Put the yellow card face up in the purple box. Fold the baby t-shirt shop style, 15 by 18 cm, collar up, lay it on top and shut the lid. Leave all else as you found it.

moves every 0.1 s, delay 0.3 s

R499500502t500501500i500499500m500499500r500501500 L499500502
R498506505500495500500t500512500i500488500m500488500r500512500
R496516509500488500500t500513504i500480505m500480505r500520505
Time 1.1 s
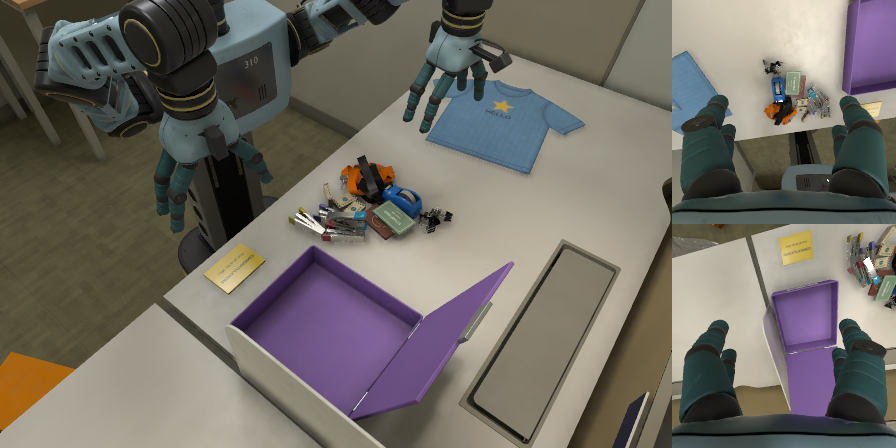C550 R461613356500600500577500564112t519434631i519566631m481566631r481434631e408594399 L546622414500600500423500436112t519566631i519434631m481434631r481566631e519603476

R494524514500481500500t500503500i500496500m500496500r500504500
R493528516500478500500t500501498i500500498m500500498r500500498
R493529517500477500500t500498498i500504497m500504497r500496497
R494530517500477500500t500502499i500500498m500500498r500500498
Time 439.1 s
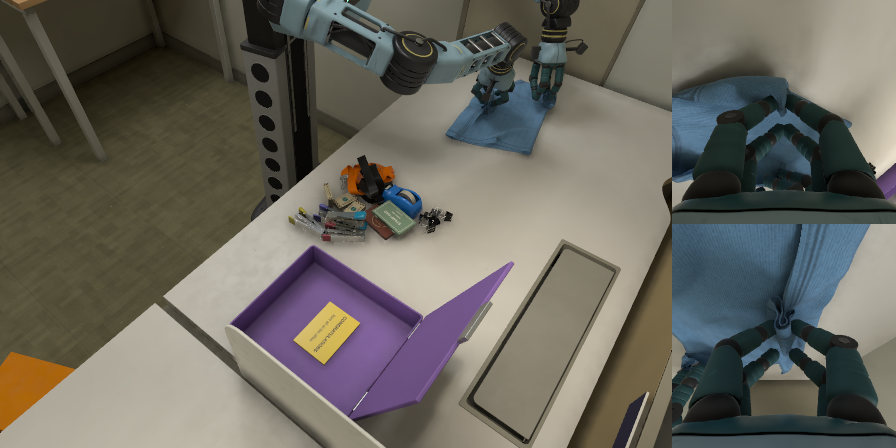C550 R605693520514591538411495545007t518489631i519512631m481513631r481487631e534629456 L639690518503594466504465406000t519506632i519490633m481495632r481505632e595621599

Rt500506499i500494499m500496500r500504500
Rt500507499i500493499m500496500r500504500
Rt500502499i500497499m500495500r500505500
Rm500494500
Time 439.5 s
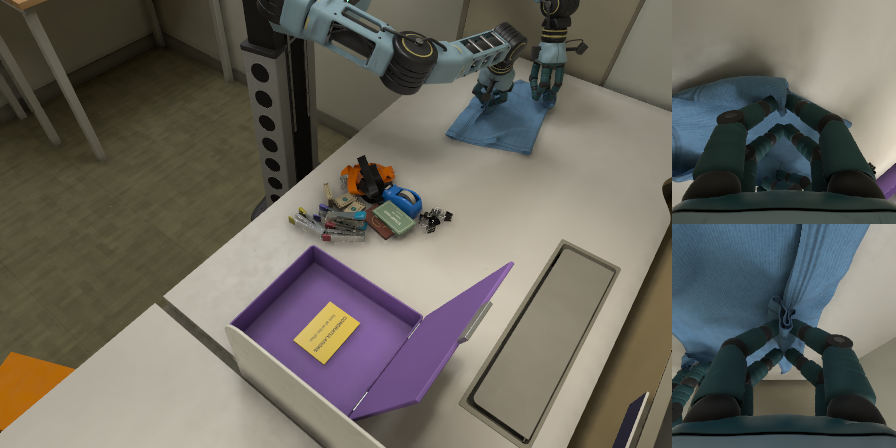C550 R605693520514591538411495545002t518493632i519511632m481508631r481492631e534629456 L639690518503594466504465406000t519506632i519490633m481495632r481505632e595621599

Rm500493499r500507499
Rt500504498i500495498m500496498r500504498
Rt500509496i500486494m500488494r500512494
Rt500514493i500478489m500480488r500520488
Rt500518491i500473485m500475485r500525485
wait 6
R498495502499498498500
R498490504497496497500
R497486506495494496500
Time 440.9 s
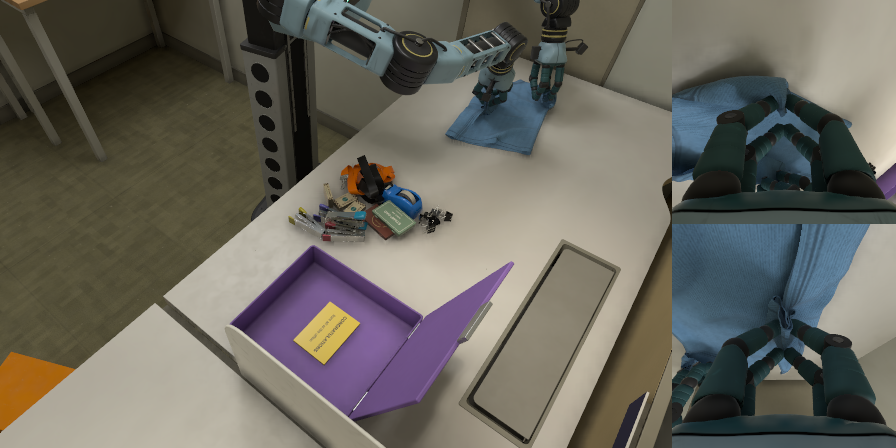C550 R605693520514591538411495545000t518494632i519510632m481507632r481493632e534629456 L639690518503594466504465406000t519506632i519490633m481495632r481505632e595621599

R497485507495494496500
R497484509495493496500
R496484511496493496500
R495483513496492497500
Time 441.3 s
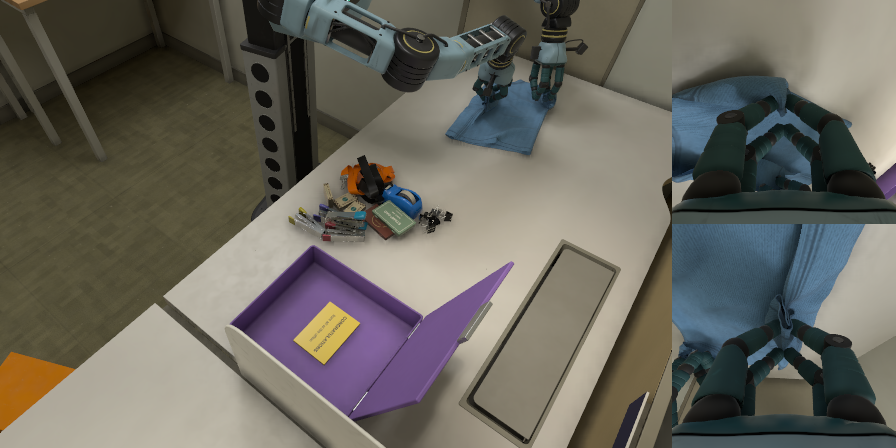C550 R604690521515592535409499541000t518494632i519510632m481507632r481493632e535627456 L639690518503594466504465406000t519506632i519490633m481495632r481505632e595621599

R495484512496492497500
R497488509497494498500
R498494504
hold
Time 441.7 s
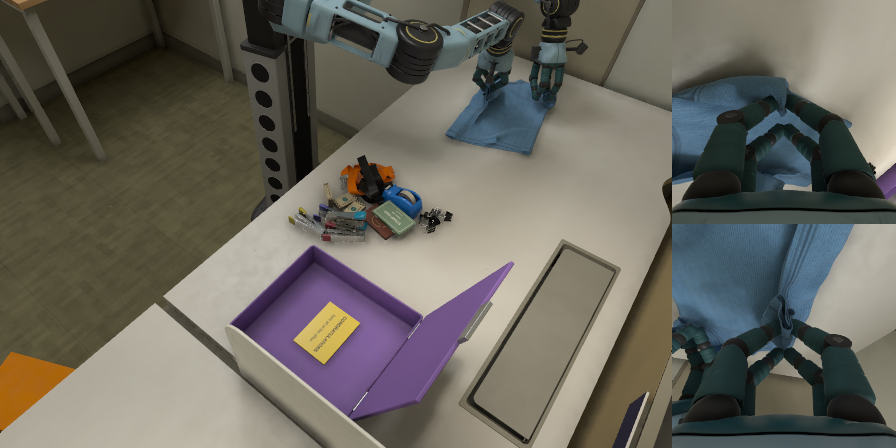C550 R604684525516593532406505533000t518494632i519510632m481507632r481493632e537623457 L639690518503594466504465406000t519506632i519490633m481495632r481505632e595621599

hold
hold
hold
hold
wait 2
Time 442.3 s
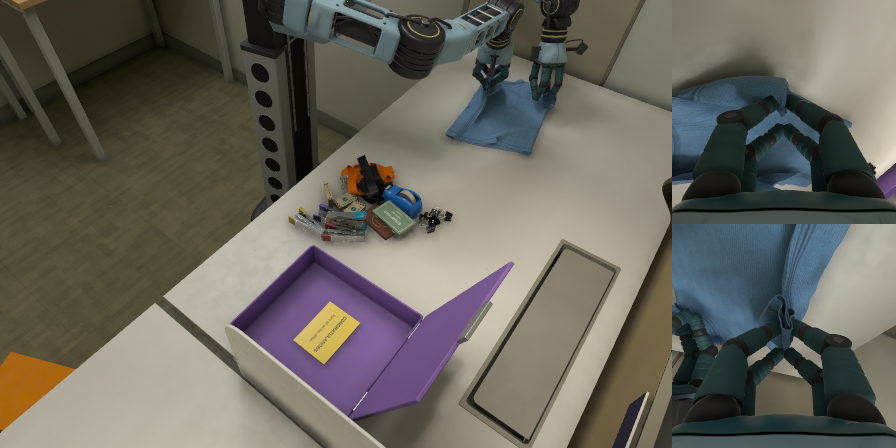C550 R603682526516594531405507529000t518494632i519510632m481507632r481493632e538622458 L639690518503594466504465406000t519506632i519490633m481495632r481505632e595621599

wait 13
R495497505498494497500
R492494511497489494500
R489492516496485491500
R488492517495483491500
R489492516495483491500
R488493516495483491500
R486497517496482490500
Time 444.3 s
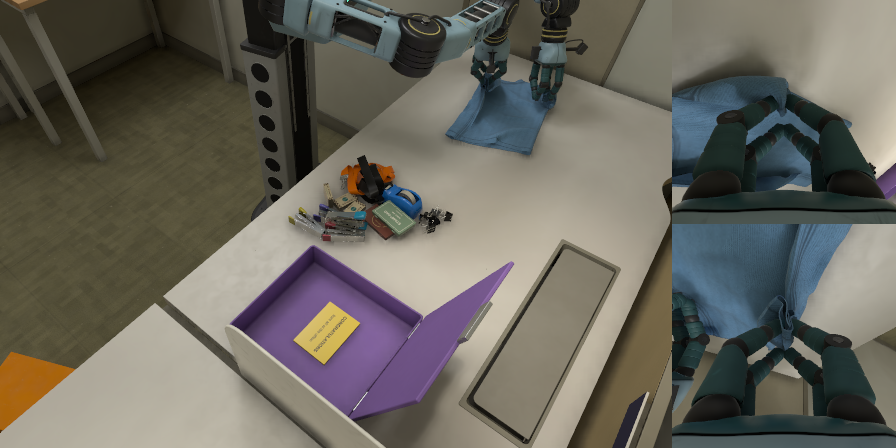C550 R601681530518594530403513519000t519494632i519510632m481507632r481493632e538621459 L639690518503594466504465406000t519506632i519490633m481495632r481505632e595621599

R483500518497482489500
R481503519498481488500e500498499
R480505518498482488500e500498499
R482508515498484490500
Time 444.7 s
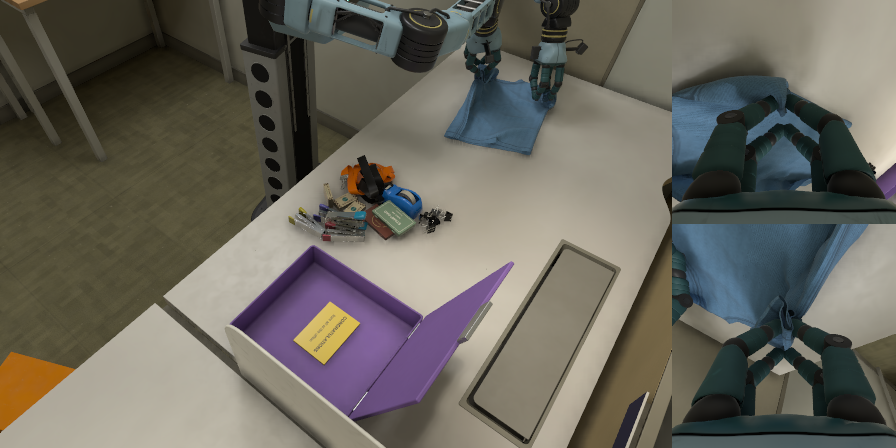C550 R598679535523593528403524498000t519494632i519510632m481507632r481493632e539619459 L639690518503594466504465406000t519506632i519490633m481495632r481505632e595621599

R484511512499488492500
R486512510499491493500
R487512508500493494500
R490508505500495495500
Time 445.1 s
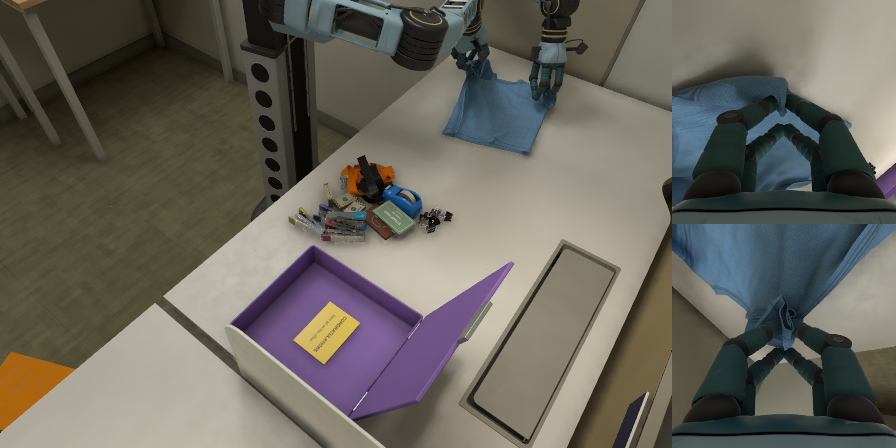C550 R592681542529591531410537477000t519494632i519510632m481507632r481493632e539618459 L639690518503594466504465406000t519506632i519490633m481495632r481505632e595621599

hold
hold
hold
hold
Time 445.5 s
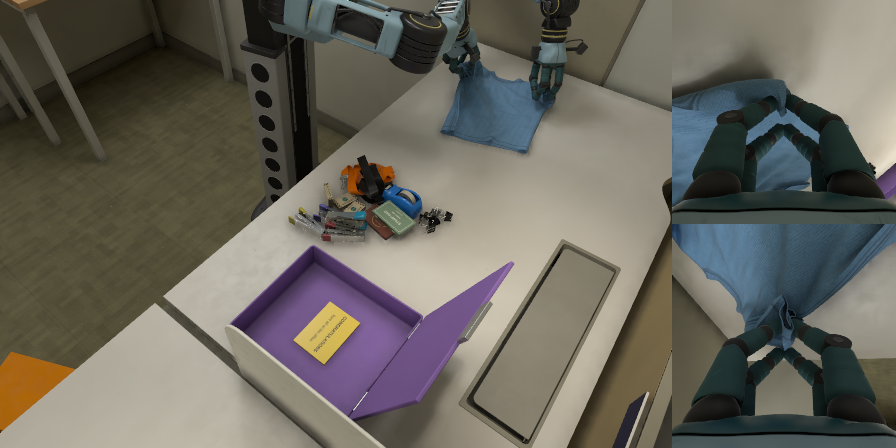C550 R588685545533588533416543468000t519494632i519510632m481507632r481493632e538620459 L639690518503594466504465406000t519506632i519490633m481495632r481505632e595621599

hold
R510490497500500499500 L499499500500500501500
R522482494501500497500 L500500501
R534479491 L501500502
R539485491 L502500502500500501500
R542497491 L502500502
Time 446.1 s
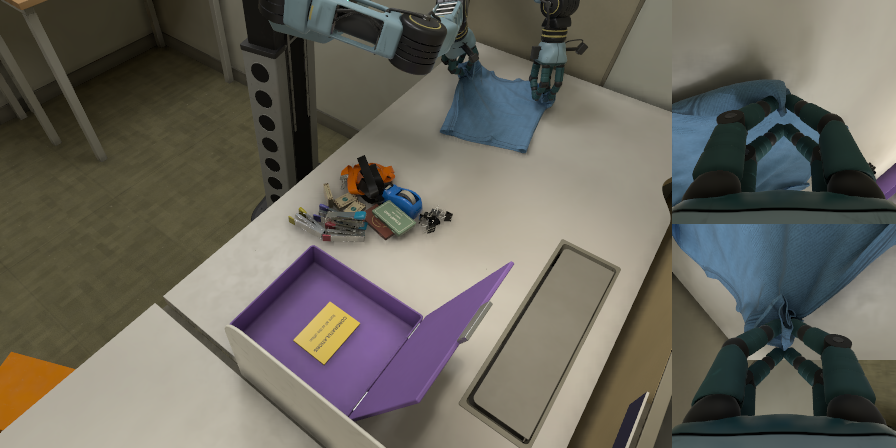C550 R588684545534588533416544468000t519494632i519510632m481507632r481493632e538620459 L639690518502594466505465406000t519506632i519490633m481495632r481505632e595621598

R543508492 L501500502500501501500
R540519491500500499500 L501500502500501501500
R536525491 L501500502
R526526491 L501500501500500501500
